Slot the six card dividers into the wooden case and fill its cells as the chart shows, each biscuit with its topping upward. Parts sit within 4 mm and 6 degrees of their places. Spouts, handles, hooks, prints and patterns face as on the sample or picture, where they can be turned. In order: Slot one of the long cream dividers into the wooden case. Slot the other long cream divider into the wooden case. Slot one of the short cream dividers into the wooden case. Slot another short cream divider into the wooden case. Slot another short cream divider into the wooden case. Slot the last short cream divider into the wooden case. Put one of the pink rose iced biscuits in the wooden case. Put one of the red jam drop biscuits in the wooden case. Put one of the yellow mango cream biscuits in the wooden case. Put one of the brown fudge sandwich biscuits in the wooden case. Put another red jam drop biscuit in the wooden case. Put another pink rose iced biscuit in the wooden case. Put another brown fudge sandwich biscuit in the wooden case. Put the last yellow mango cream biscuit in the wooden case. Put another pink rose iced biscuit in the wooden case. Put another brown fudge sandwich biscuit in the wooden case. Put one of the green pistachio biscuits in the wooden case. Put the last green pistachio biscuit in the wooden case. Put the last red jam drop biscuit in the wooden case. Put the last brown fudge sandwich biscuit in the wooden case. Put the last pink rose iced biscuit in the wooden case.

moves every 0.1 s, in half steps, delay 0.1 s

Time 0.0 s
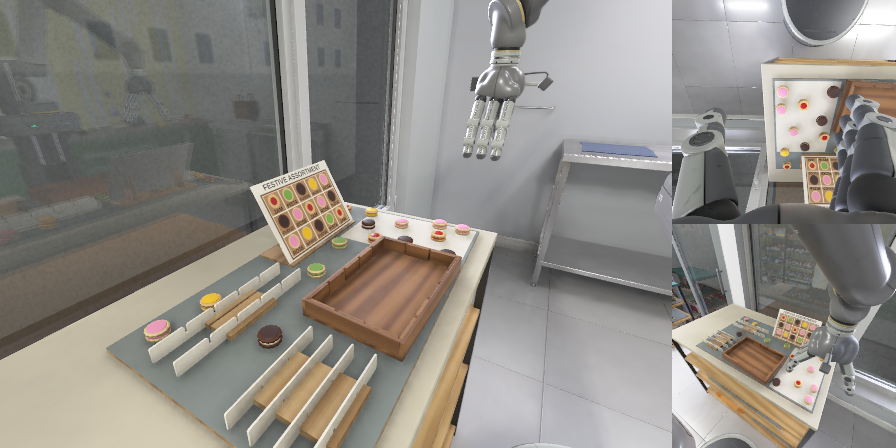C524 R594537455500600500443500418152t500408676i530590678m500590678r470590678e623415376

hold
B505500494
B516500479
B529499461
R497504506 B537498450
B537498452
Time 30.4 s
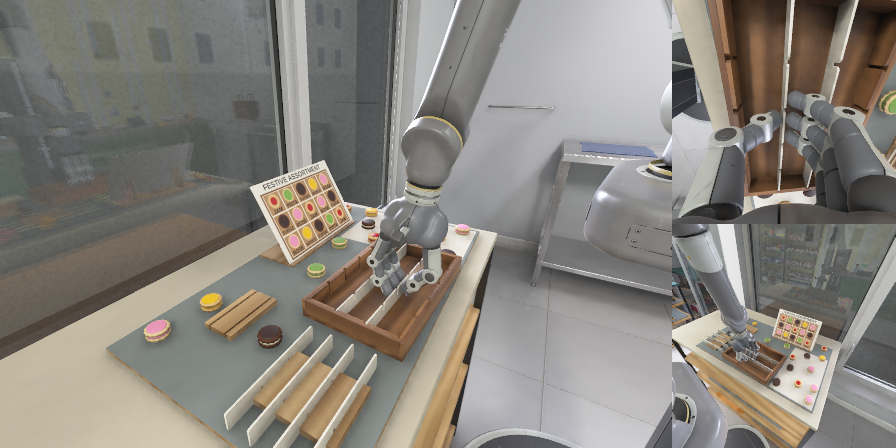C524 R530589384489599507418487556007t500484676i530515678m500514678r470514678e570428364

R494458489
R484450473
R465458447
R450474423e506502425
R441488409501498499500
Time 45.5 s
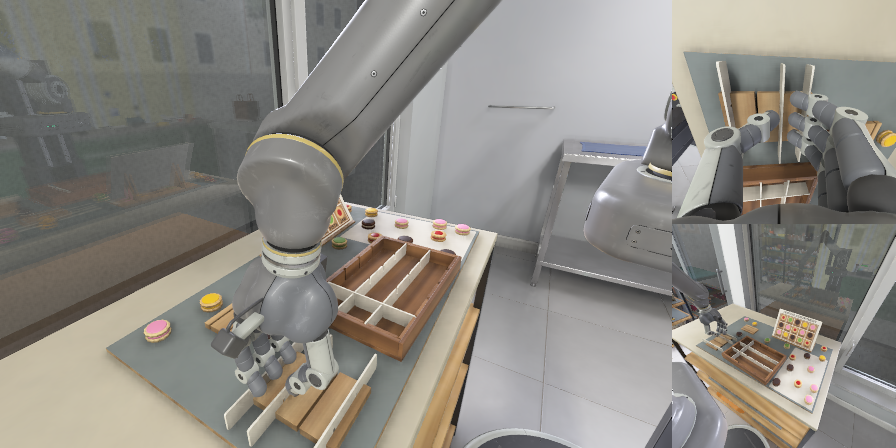C524 R481587328488599507416486552011t500482676i530516678m500516678r470516678e560449321

R504520510500500500500
R503520503
R501516501
hold
R500504503
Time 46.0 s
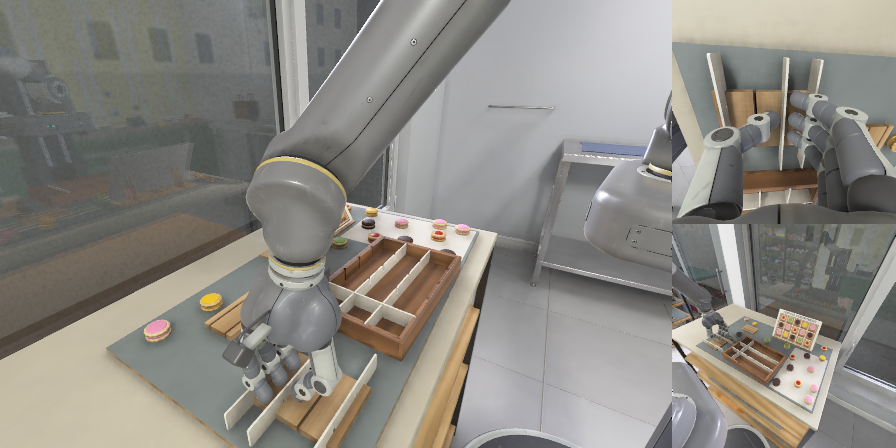C524 R482591329488599507416486552011t500482676i530516678m500516678r470516678e558451321

Rt500499500
hold
Rt500503500i500495500m500496500r500495500
Rt500504500m500495500
Ri500495500r500494500
Rt500504501i500494500m500495500r500494500
Rt500504501i500495500m500495500r500495500
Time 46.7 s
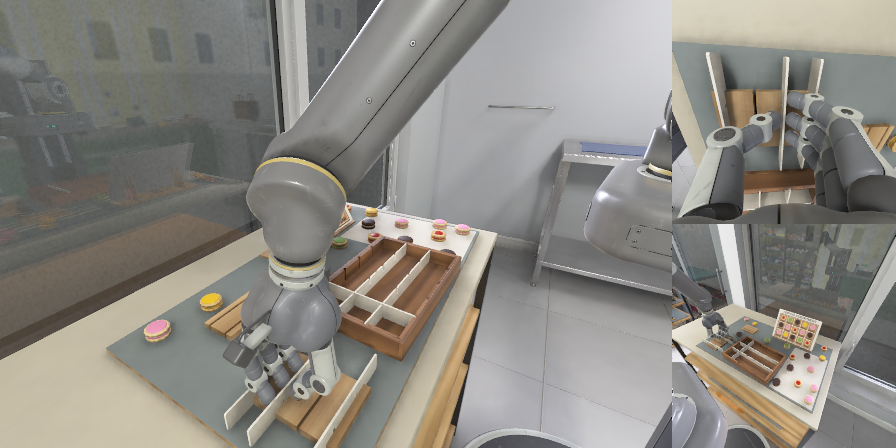C524 R482591330488599507416486552002t500486675i530511678m500511678r470510678e558451321

Rt500501501m500495500
Rt500506497i500496498m500497499r500496498
Rt500514493i500493496m500494497r500492496
Rt500521488i500489494m500491494r500489494
Rt500520490i500490495m500491495
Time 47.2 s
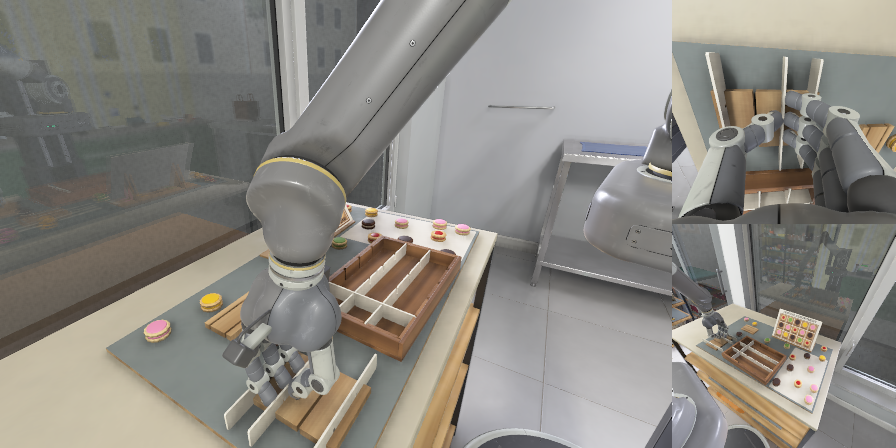C524 R482591330488599507416486552000t500488675i530509678m500509678r470508678e558451321

Rt500520490i500489495m500490496r500488495
hold
hold
R500490500
R500476500e513488493
R501460501500496500500
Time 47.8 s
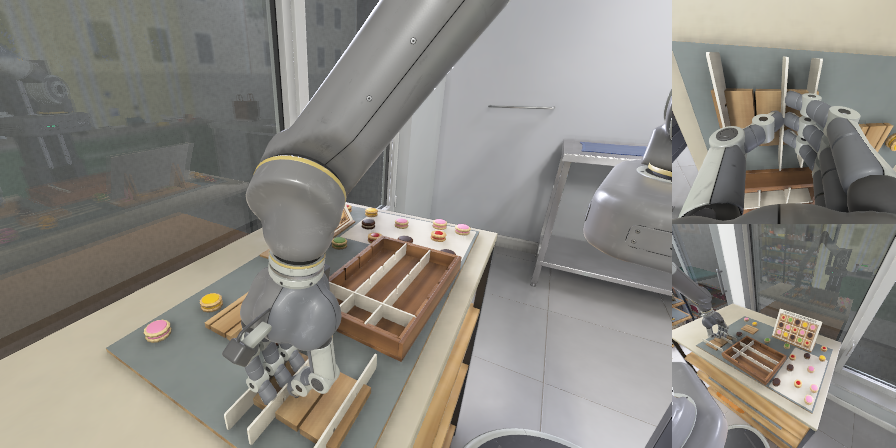C524 R482589330488599507416486552000t500488675i530509678m500509678r470508678e559449321

R504450504500492500500
R509446514499482501500
R517450525499470501500
R524458532497464500500
R530466541499464499500
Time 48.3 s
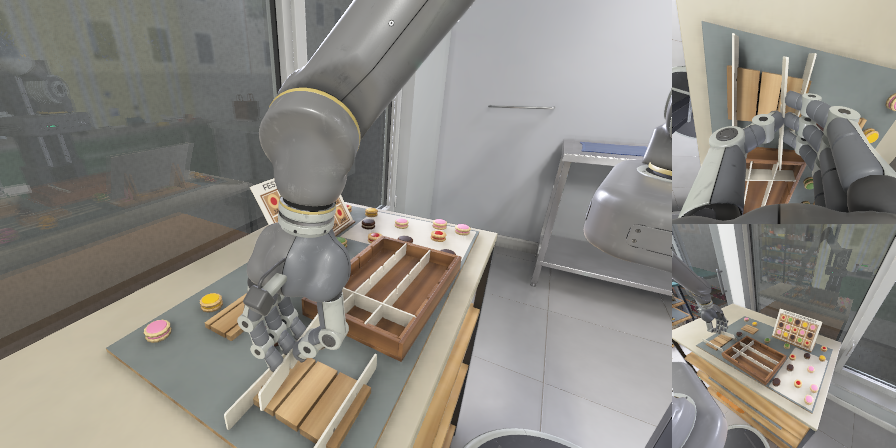C524 R486576334486599503407486533000t500488675i530509678m500509678r470508678e565438330

R532476545499464499500
R536484546497464500500
R537492548497464500500
R536496549499464499500
R536498549499464499500
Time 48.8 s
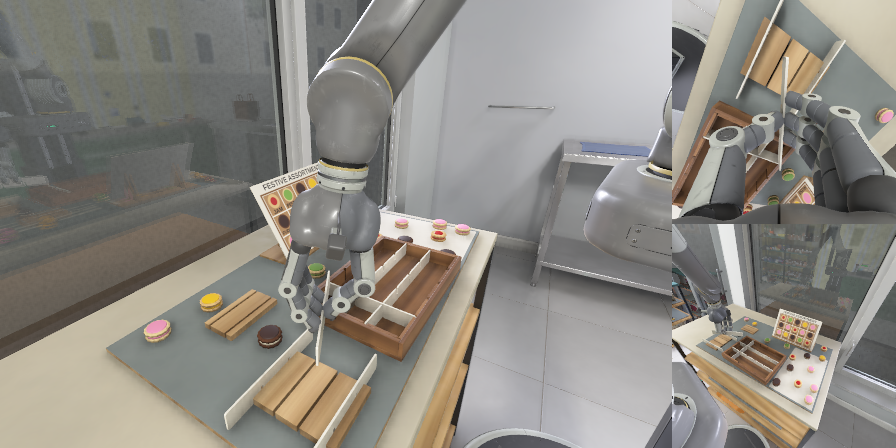C524 R495572347486599497401486499000t500488675i530509678m500509678r470508678e570429346

R536500549499464499500
R536500549497464497500
R536498549497464497500
R536500549499464499500
R536500549497464500500
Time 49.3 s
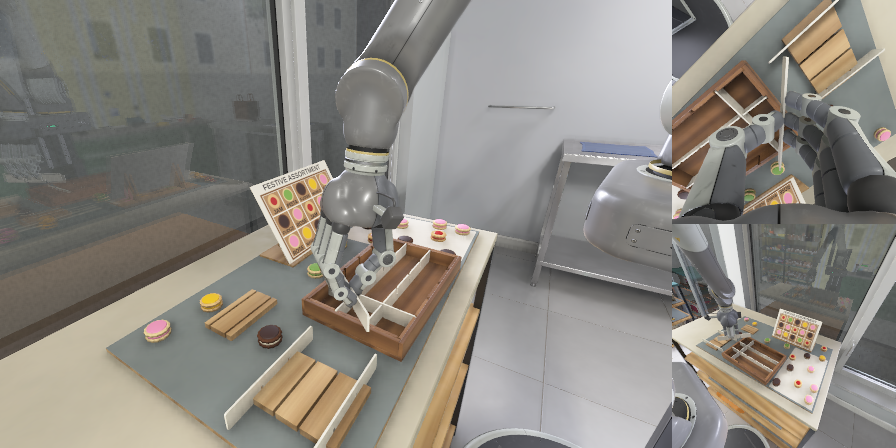C524 R505572360489599491407486466000t500488675i530509678m500509678r470508678e574425362

R536500549497464497500
R536500549497464497500
R535502548499464499500e510498535
R535504548499464499500
R536506546499464496500
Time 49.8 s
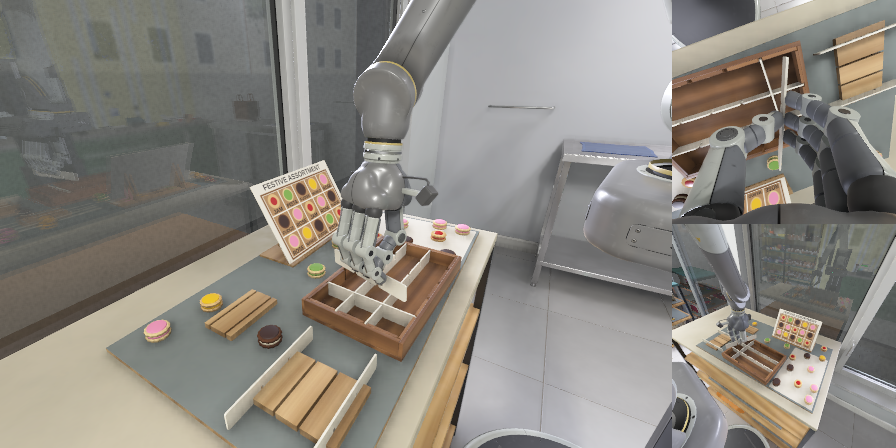C524 R515572373494599485424486436000t500488675i530509678m500509678r470508678e577424374

R535508548499466496500
R532512542499470499500
R527516535500476500500
R517520522501486499500
R509518511
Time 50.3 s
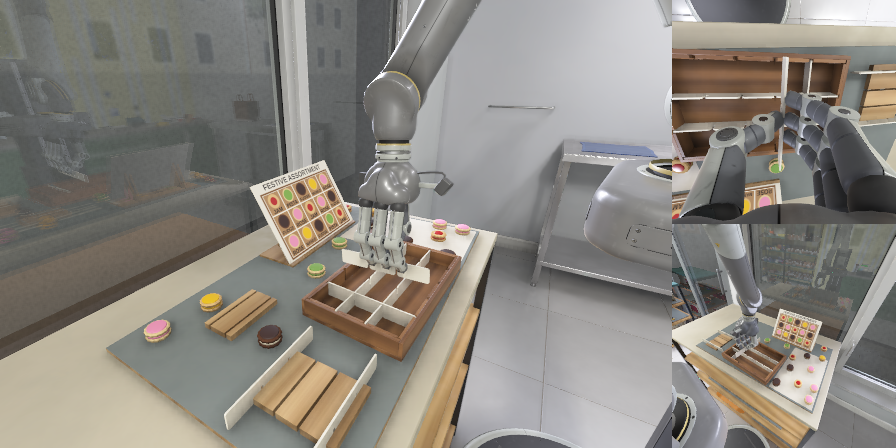C524 R524576383500599484442487419000t500488675i530509678m500509678r470508678e578426382

R501512504
R501506501
R501502501500500500500
hold
hold
R500500500
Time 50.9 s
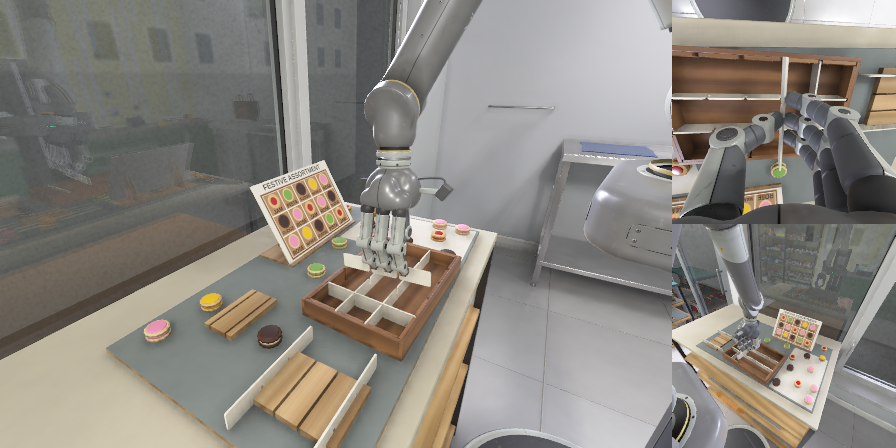C524 R524578384500599484442487419000t500488675i530509678m500509678r470508678e576427383

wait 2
R499506499497500500500
R499510499
R497512500
R500512500
R500510500501500501500
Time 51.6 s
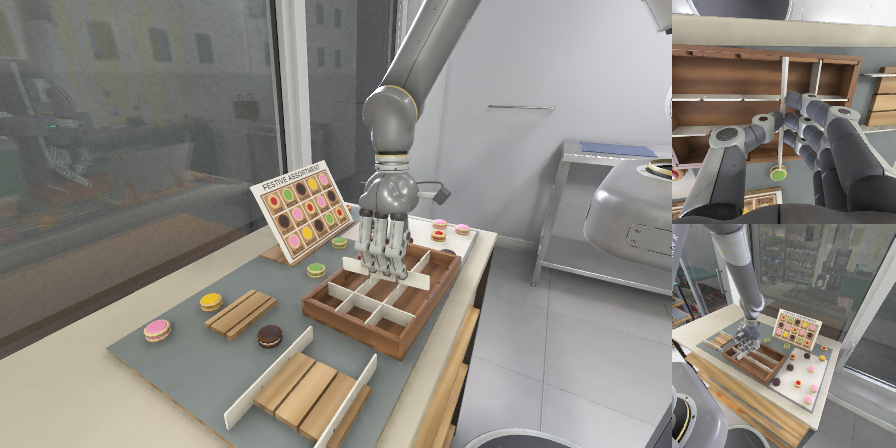C524 R523580384500599483442486419000t500488675i530509678m500509678r470508678e575428385

R500510500503500503500
R500510500503500503500
R501510501503500506500
R503512500504500507500
R503512500504500507500
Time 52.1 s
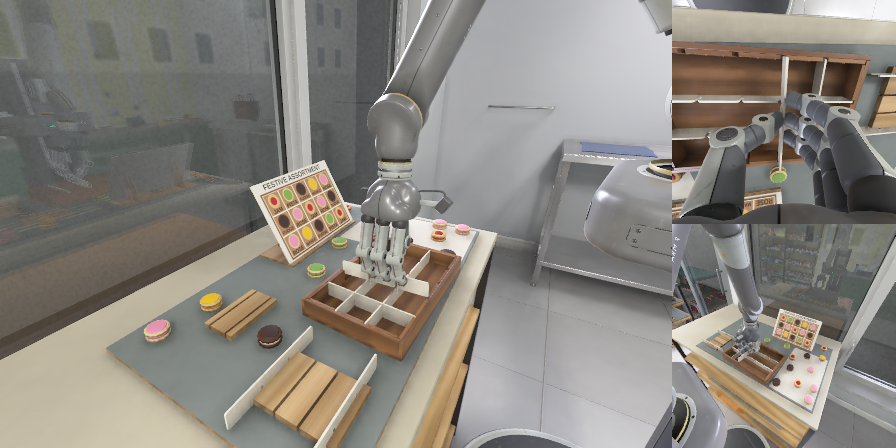C524 R524583384496599486443486419000t500488675i530509678m500509678r470508678e574429385

R501512499503500506500
R501516499504500504500
R501520499503500503500
R501522499501500501500
R500524500
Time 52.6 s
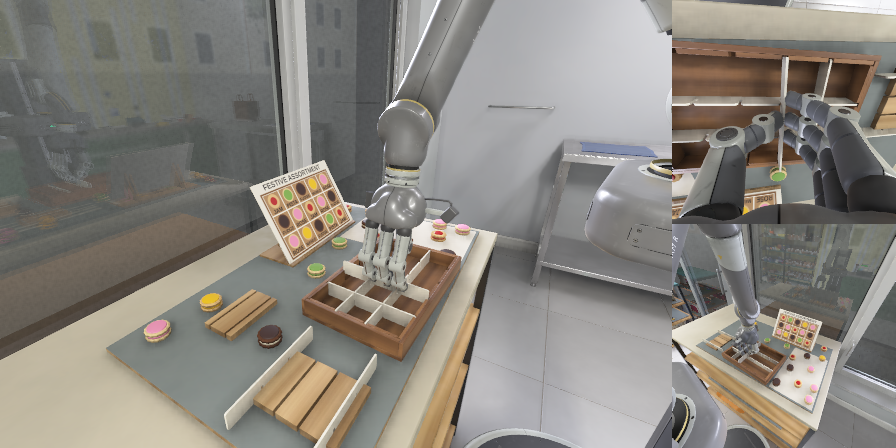C524 R524586383492599489444486418000t500488675i530509678m500508677r470508678e573429384

R500524500
R500524500
R499520501
hold
R500510500
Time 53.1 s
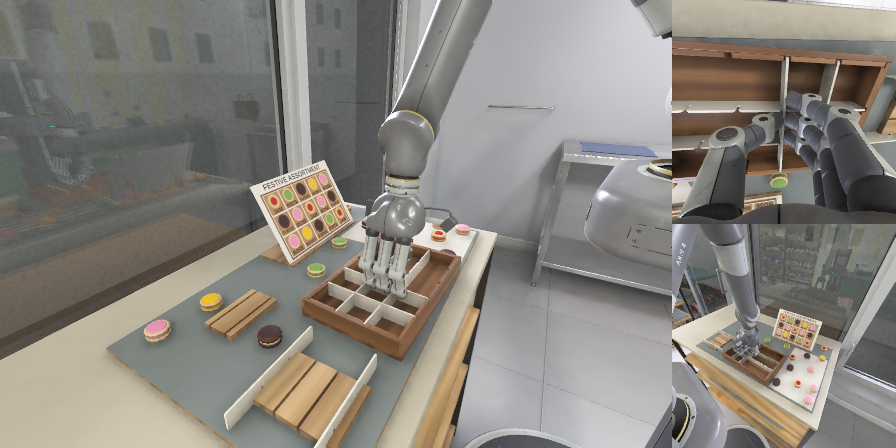C524 R524589383492599489444486418000t500488675i530509678m500509678r470508678e571431386

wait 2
R500504500500500500500t500516492i500490496m500491496r500490495
R500502500t500507497i500496498m500496498r500496498
Rt500499500i500501500m500501500r500501500
R500500500t500498500i500502500m500502500r500502500
Rt500497500i500503500m500503500r500503500
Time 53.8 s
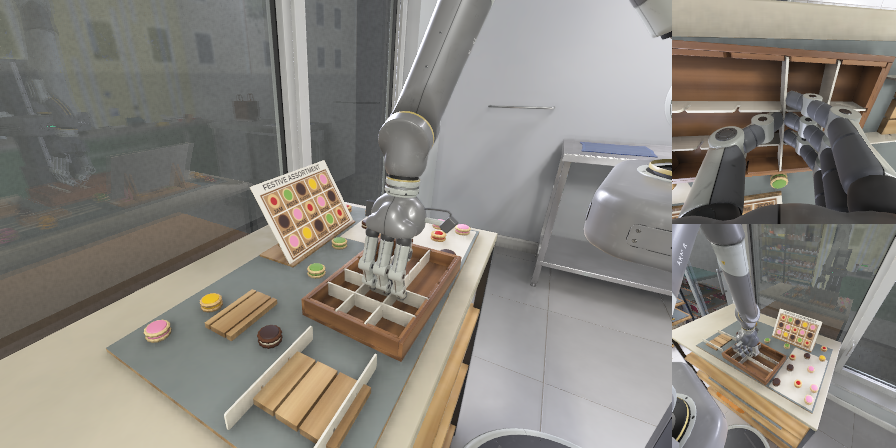C524 R524589383492599489444486419000t500487675i530510678m500510678r470510678e571431386

R500498500t500496500i500504500m500504500r500504500
R500486500
R499474499500502500500i500504500m500504500r500504500
R494460492500506500500r500504500
R484454482500514500500t500499501r500503500
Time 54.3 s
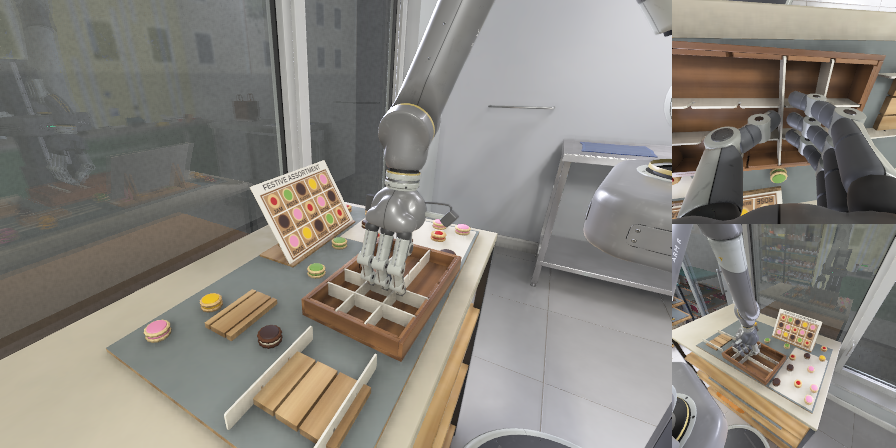C524 R523584383492599489442486420009t500483675i530515678m500515678r470515678e574428383

R471462469500524500500t500499501
R461476459500534500500
R456488457500538500500
R457494455500538500500
R457496455500538500500m500501500e481508442
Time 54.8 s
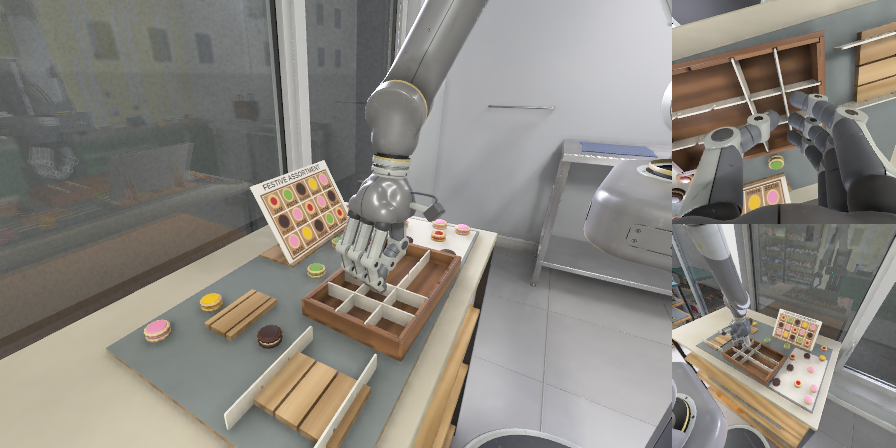C524 R513578372489599492420486441011t500482676i530516678m500516678r470517678e573426370

R456496454500538500500e481510439
R454498452500538500500e481512442
R456500454500538500500e481514442
R456500457500538500500
R456500457500538503500
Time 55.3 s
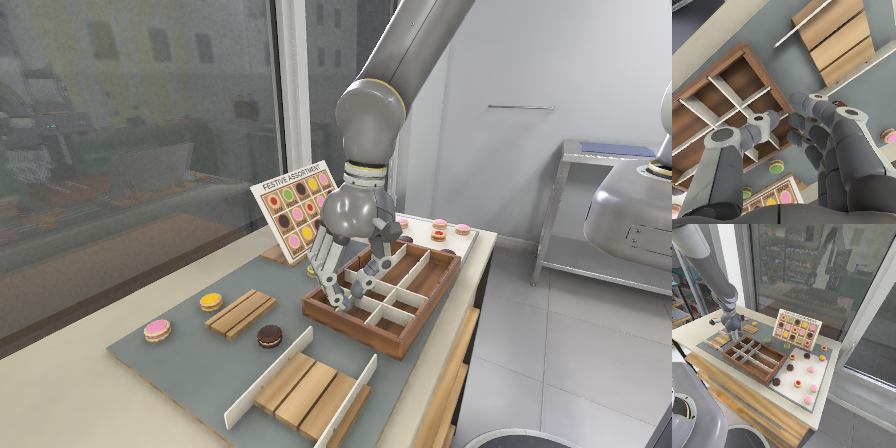C524 R501577360487599497404487474012t500482676i530516678m500517678r470517678e568430354

R456500454500538503500
R456500454500538500500
R456500454500538500500
R456502454501538501500
R456502454501538501500
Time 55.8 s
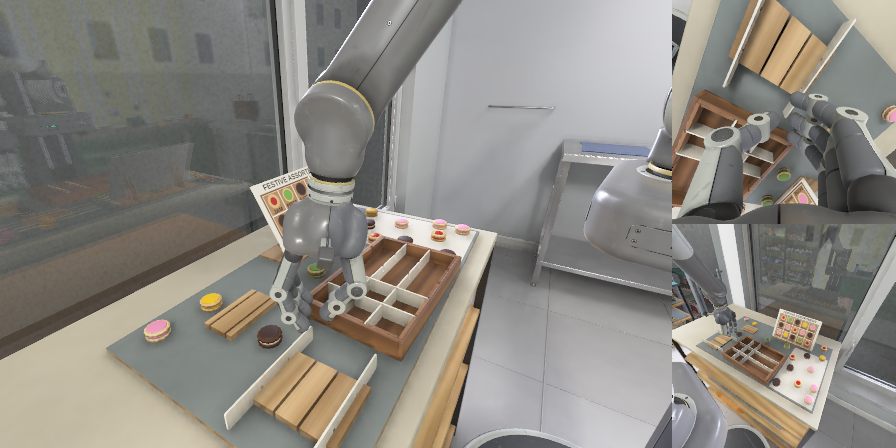C524 R488577348487599502401487511012t500482676i530516678m500517678r470517678e564436338

R456502454499538501500
R456506457499538501500
R457512458500538500500
R461518459501534501500
R466524464501528501500e485548452
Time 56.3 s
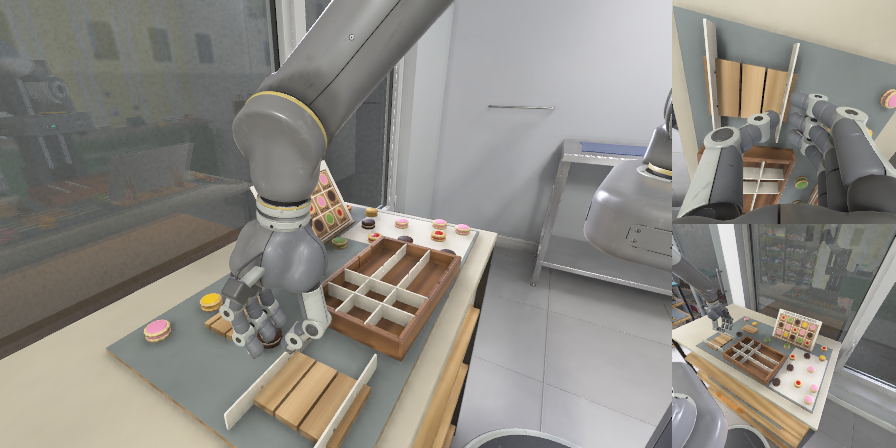C524 R476580336488599507412486545012t500482676i530516678m500517678r470517678e559448323

R479526479499518501500e487538470
R490522490499508501500e490522487
R496514499
R499506499
hold
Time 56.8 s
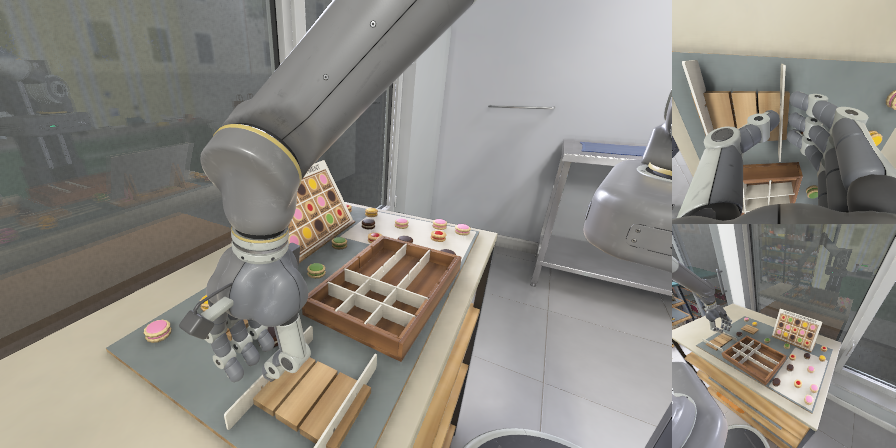C524 R472585332488599507416486553012t500482676i530516678m500517678r470517678e557454319

R500502500
hold
hold
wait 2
R504506507
R507514513
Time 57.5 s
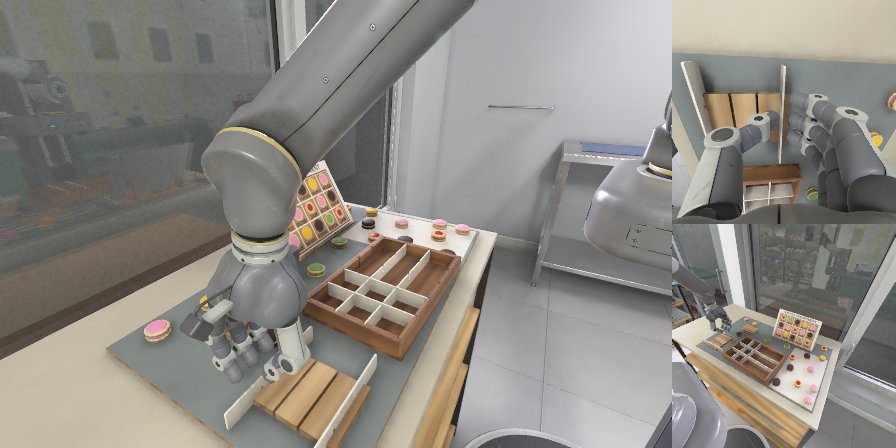C524 R472585332488599507416486552012t500482676i530516678m500517678r470517678e556454319

R507520513
R503522508
R501520504
R501516501
hold
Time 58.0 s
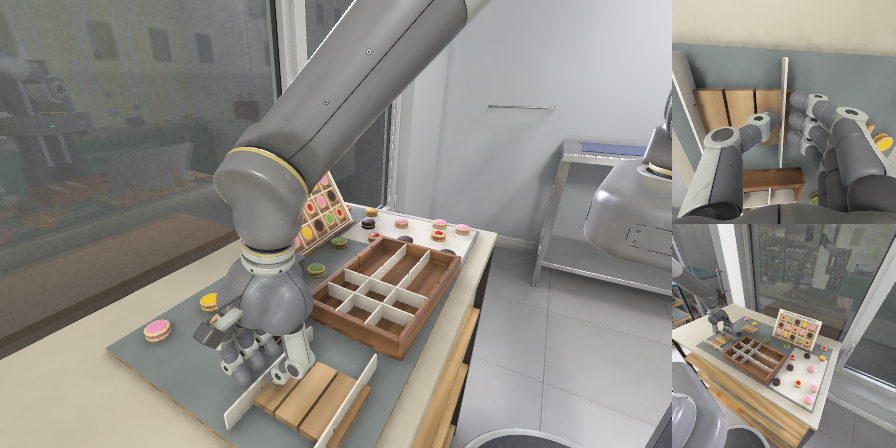C524 R474591335488599507416486552011t500482676i530516678m500517678r470517678e554456320

Rt500499500
hold
Rt500498501
Rt500503501i500496501m500497501r500495500
Rm500496501r500494500
Rt500504500i500495500m500495500
R499504501t500505500i500493499m500494499r500494499
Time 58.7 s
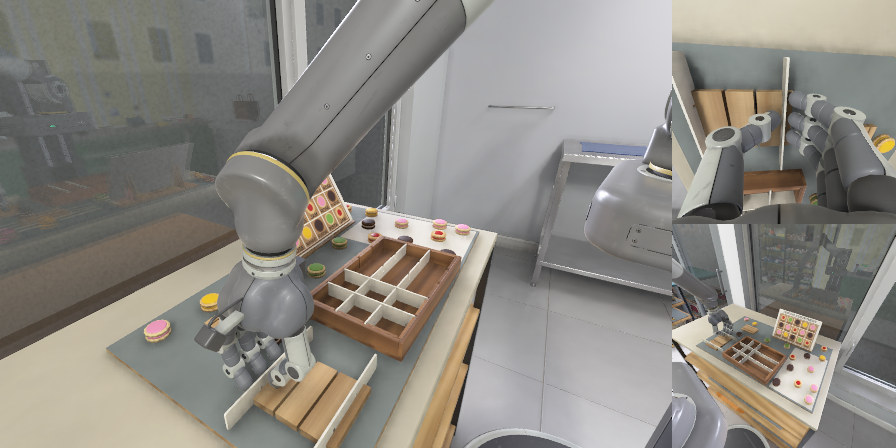C524 R474591334488599507416486552006t500484676i530513679m500514679r470513678e554456320

Rt500505500m500494499r500495499
Rt500499500m500495500r500496500
Rt500507497i500497498m500497499r500496498
Rt500515492i500493496m500494496r500493496
Rt500522489i500490495m500491495r500490495
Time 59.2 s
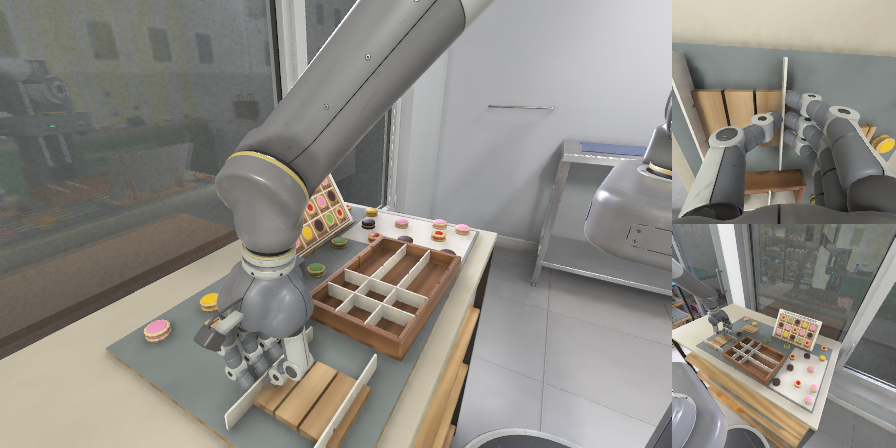C524 R474591335488599507416486552000t500486676i530509678m500509678r470509678e554456320

Rt500520490
Ri500490496
hold
hold
R500488500
R501476501
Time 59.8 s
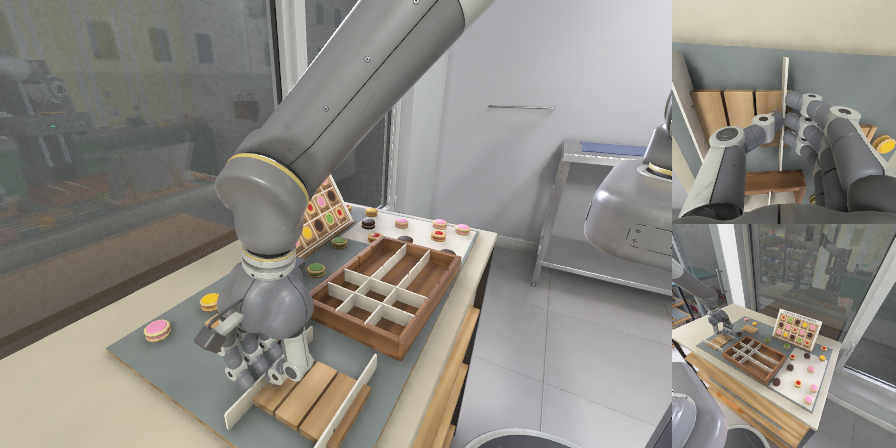C524 R474591335488599507416486552000t500488675i530509678m500509677r470509677e555456320

R501458501500498500500
R506448506500492500500
R516440515500482500500
R526440528497470500500
R534450539497464500500
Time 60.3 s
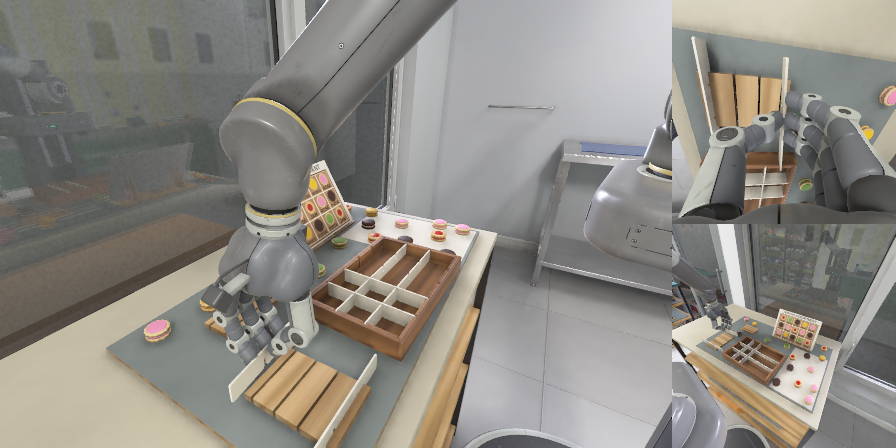C524 R477577338487599505410486540000t500488675i530509678m500509677r470509677e561444326

R543466548497464500500
R549480550497464500500
R550488555499464499500
R552494556499464499500
R550498555499464499500
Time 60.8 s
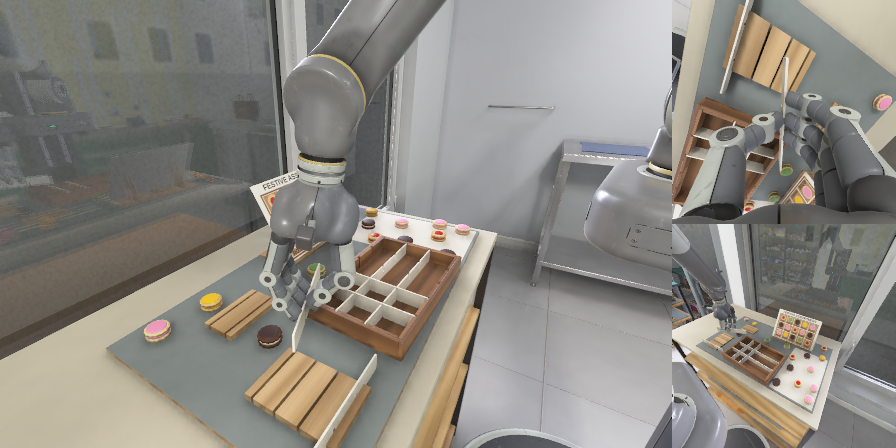C524 R490571352486599498401486507000t500488675i530509678m500509677r470509677e568431344

R550500555499464499500e516478558
R550500555496464499500e518480556
R550500555496462499500e518482559
R550500555499462499500e519484558
R550500555499464499500e519488555
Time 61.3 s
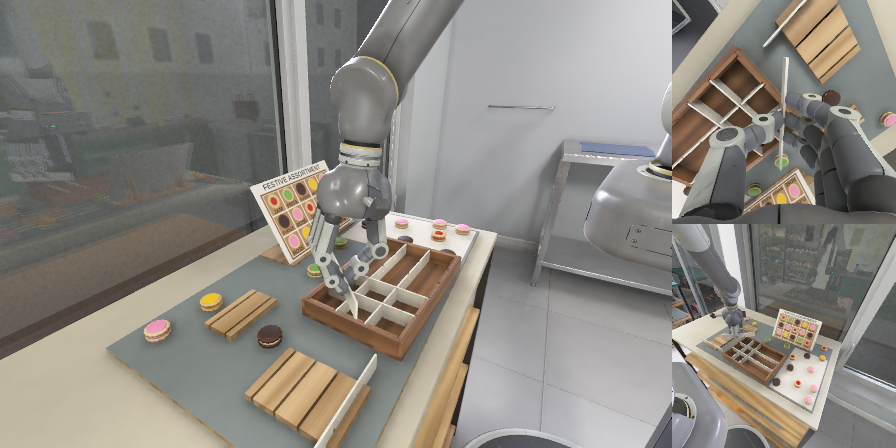C524 R504571366488599491405486472000t500488675i530509678m500509677r470509677e573426360

R550500555497464497500
R550500555497464497500
R550500555499464499500
R550500555499462499500
R552502553499462496500
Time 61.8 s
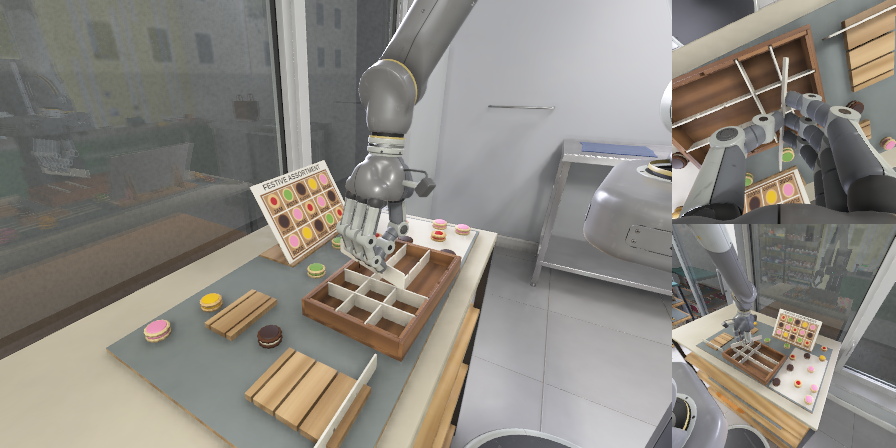C524 R518571381493599486420486441000t500488675i530509678m500509677r470509677e579423373

R550506555499464496500
R547510552499466499500
R543516548499470499500
R537522539500478497500
R523522525500488497500
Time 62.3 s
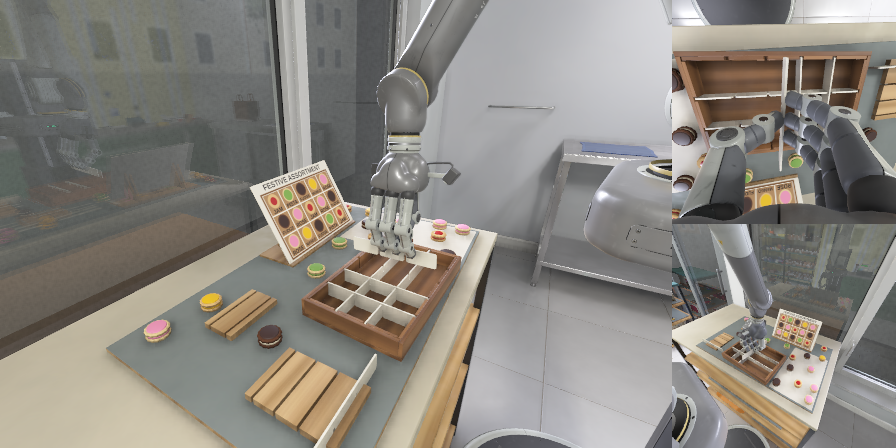C524 R531575394499599484441486421000t500488675i530509678m500509677r470509677e581424384

R510520510
R503512503
R501508501
hold
R500500500501500501500
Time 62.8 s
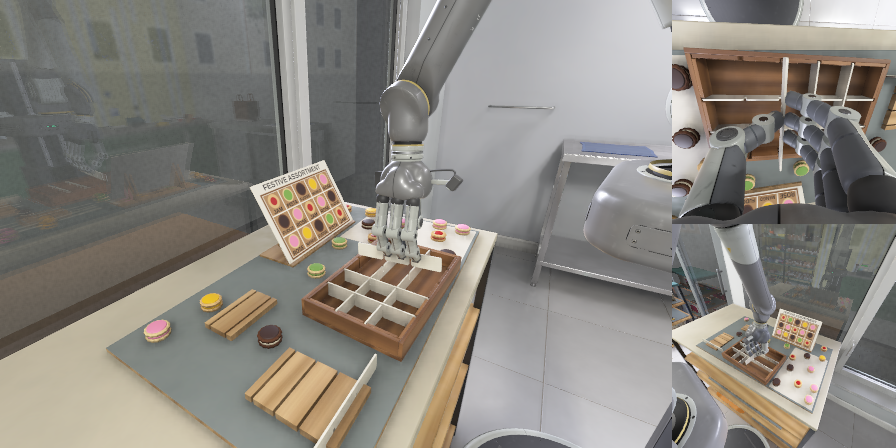C524 R532578396500599483442487420000t500488675i530509678m500509677r470509677e579426386

hold
hold
hold
hold
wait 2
R500502500
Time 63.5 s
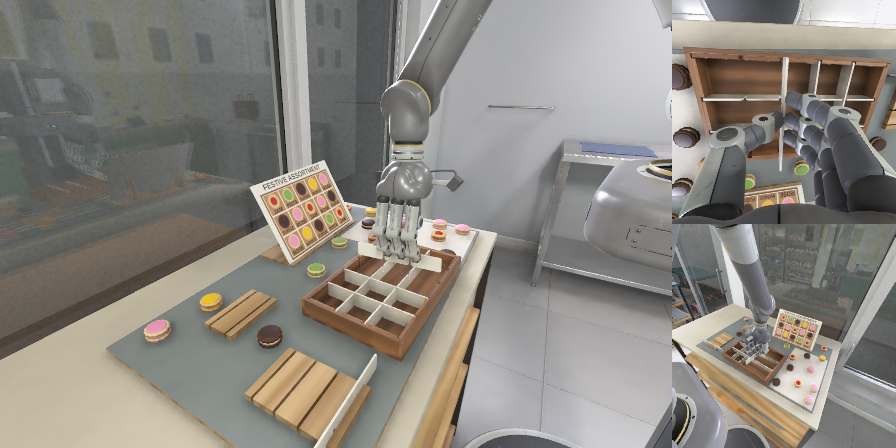C524 R532578396500599484442487420000t500488675i530509678m500509677r470509677e580425385

hold
hold
hold
R500504500500498497500
R500508500
R499510499
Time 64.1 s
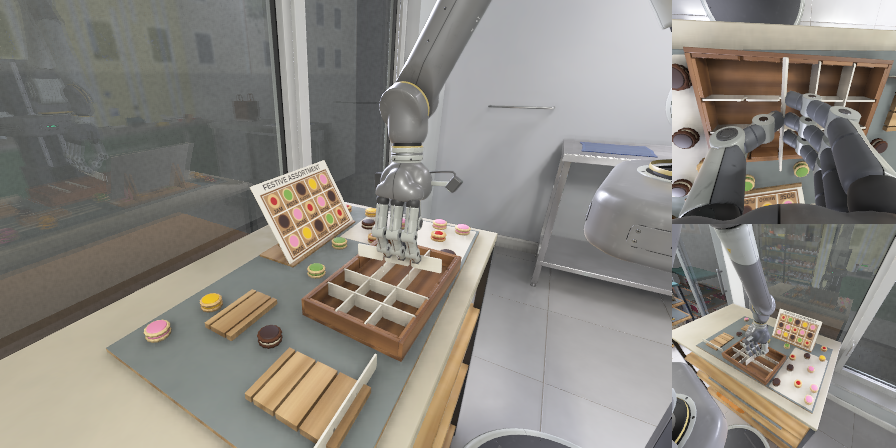C524 R532579396501599484443488419000t500488675i530509678m500509677r470509677e578426386

R499512501
R500512503501500501500
R499510501503500503500e491504494
R500510500504500504500
R501510499504500504500
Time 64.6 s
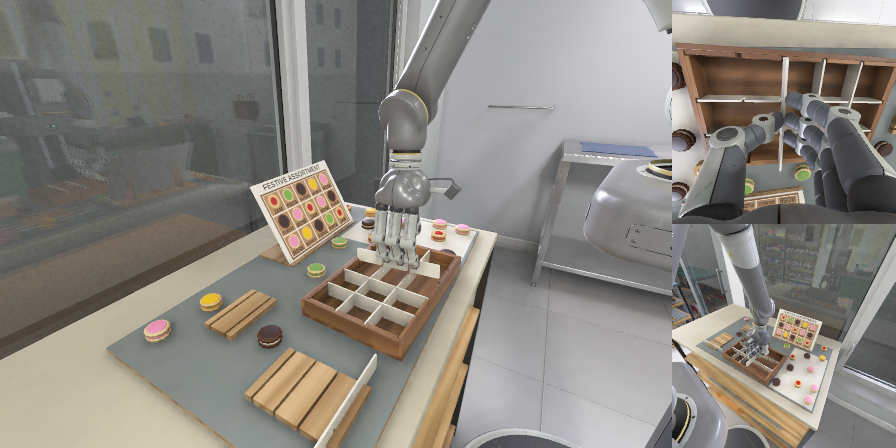C524 R532582396500599486443488419000t500488675i530509678m500509677r470509677e576427386

R501512499503500506500
R503512500504500507500
R503514500504500507500
R501518499503500506500
R503520500
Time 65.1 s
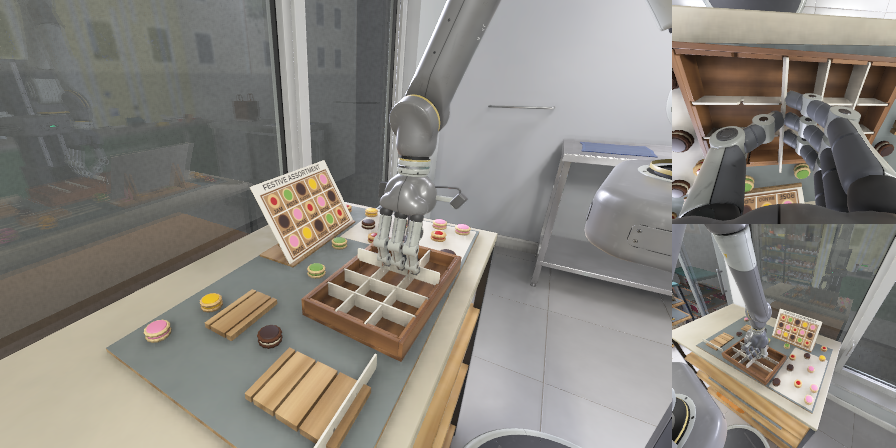C524 R533585395494599489444488418000t500489674i530509678m500509677r470509677e577427386

R503522500
R500522500500502500500
R500522500
R503522500
R501526499
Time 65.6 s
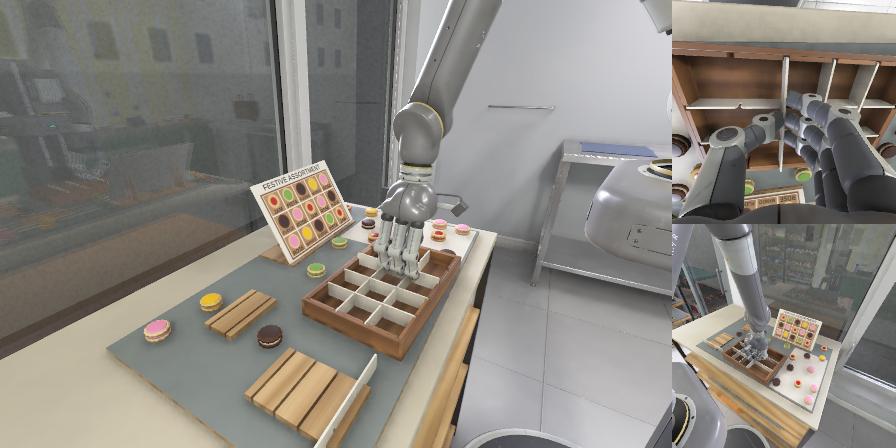C524 R533588395493599490443488419000t500489674i530509678m500509677r470509677e575429388

R500522500
hold
hold
R500504500t500513494i500491496m500493497r500491496
R501502499t500505498i500497499m500497499r500497499
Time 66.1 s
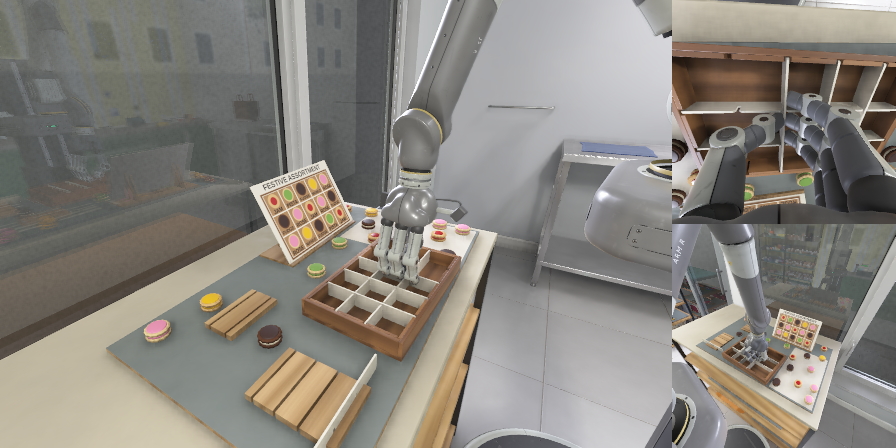C524 R533589395493599490443488419000t500489674i530509678m500510677r470509678e574430389

Rt500499500i500501500m500501500r500501500
Rt500498500i500502500m500502500r500502500
R501502499t500497500i500503500m500503500r500503500
R501498499t500497500i500503500m500503500r500503500
R501488499
R501476499i500502500r500503500
R497462492500504500500t500498501i500503500m500502501r500503500
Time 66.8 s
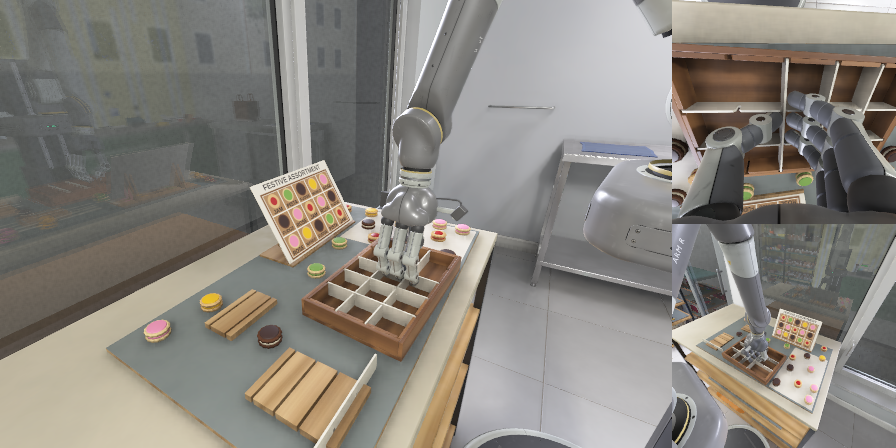C524 R533588395493599490443488419005t500485674i530514678m500514677r470514678e576428387

R491452480500510500500t500498501
R483458463500520500500t500497501m500502501
R477472447500528500500
R472484440500534500500
R472492437500536500500m500501500
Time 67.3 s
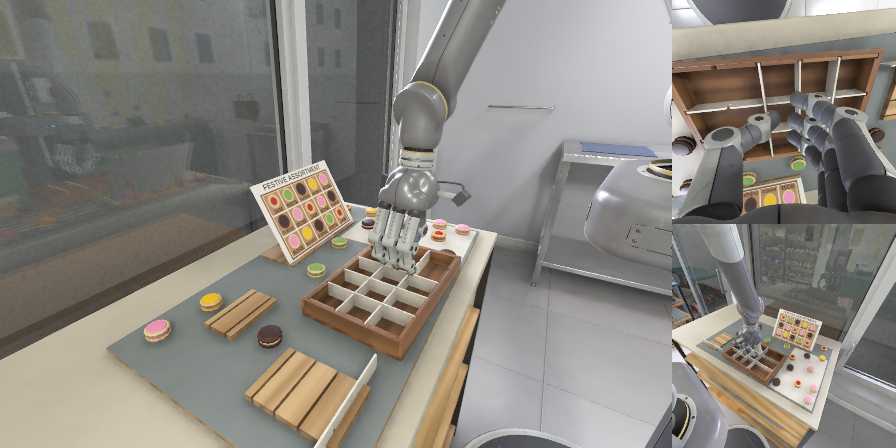C524 R529578386491599491430487430010t500482675i530516678m500516678r470516678e580423375

R474496435500536500500
R474498435500536500500
R472500434499536501500
R471500435499536501500e489506436
R471500435500536500500
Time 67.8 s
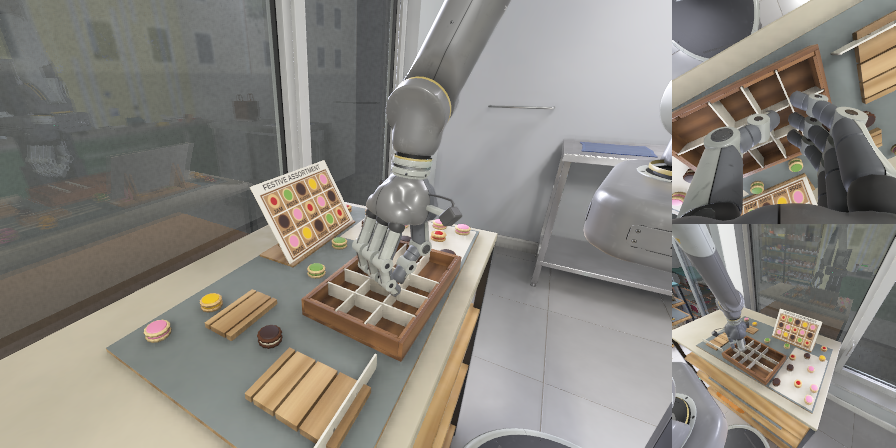C524 R521577368488599494410487459011t500482675i530516678m500516678r470516678e577423359

R472500434500534500500
R472500434499536501500
R472498437500536503500
R474500435501536501500
R472500434500536500500
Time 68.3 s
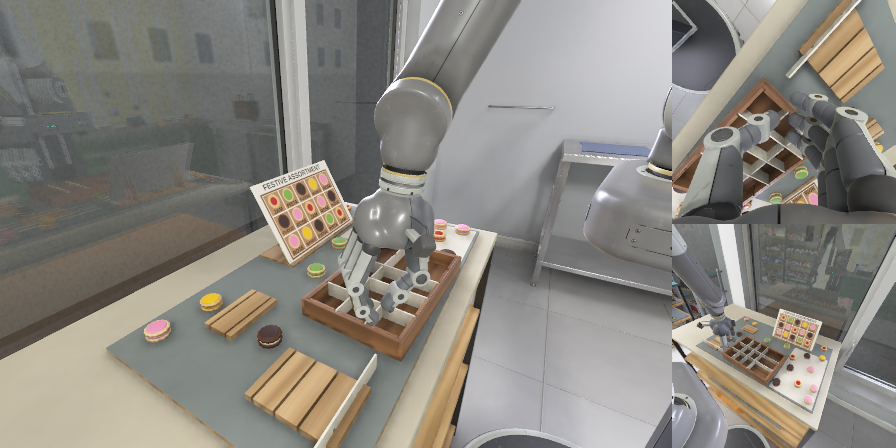C524 R513577350487599499401487492011t500482675i530516678m500516678r470516678e576426340

R471500435500534500500
R472500437500534500500
R472502434499536501500
R472504434500536503500
R472508437501536501500
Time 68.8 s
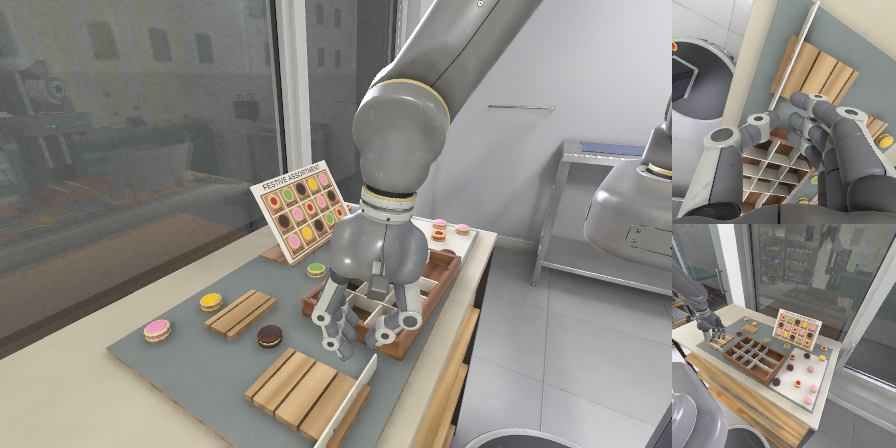C524 R505577332487599503404487526011t500482675i530516678m500516678r470516678e576433321

R474512438500534500500
R475522442500530500500e499544438
R478528454499524501500e495546445
R488526472499514501500e493532468
R494522489e491516489
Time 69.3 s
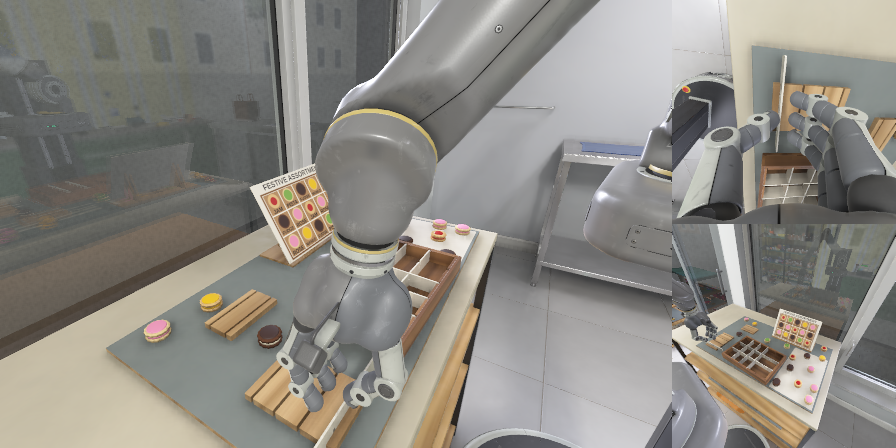C524 R498583317489599507415487551011t500482675i530516678m500516678r470516678e575444306

R499514499501502501500e493508499
R500506500e497502500
Re499500501
R500500500
hold
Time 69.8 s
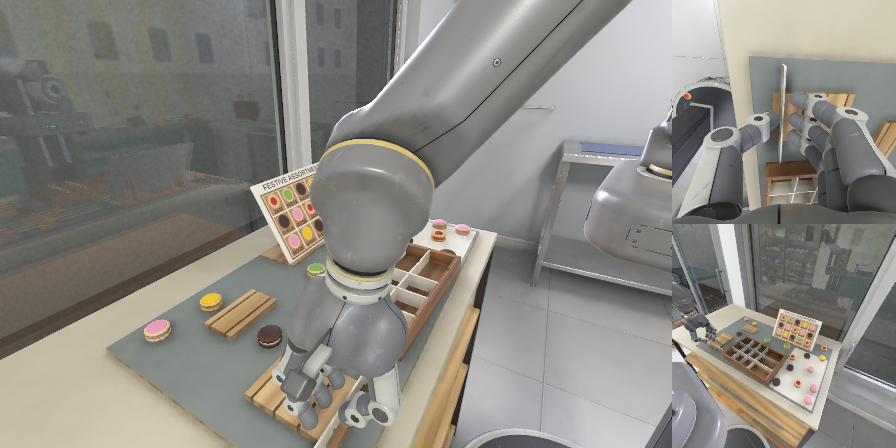C524 R498585316488599508416486552011t500482675i530516678m500516678r470516678e574446306

R500500500
hold
hold
hold
R504508507497500500500
R507516513
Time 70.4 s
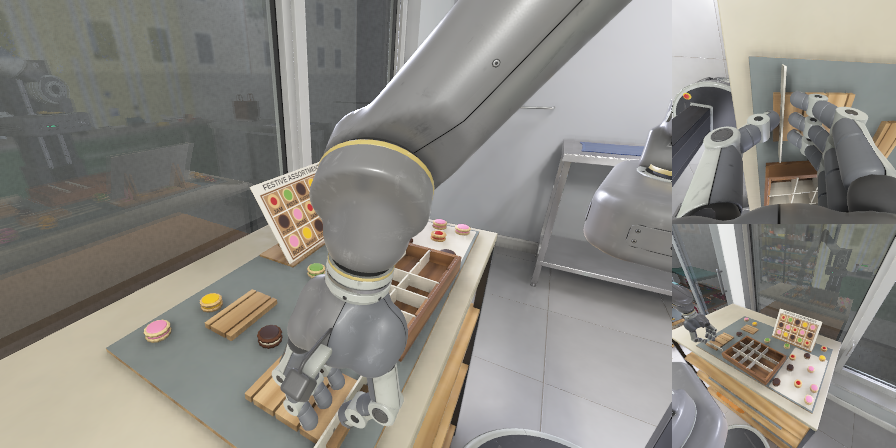C524 R498586317488599507416486553011t500482675i530516678m500516678r470516678e574446306

R504520513
R504520507
R503518503
R503516503
R501510501
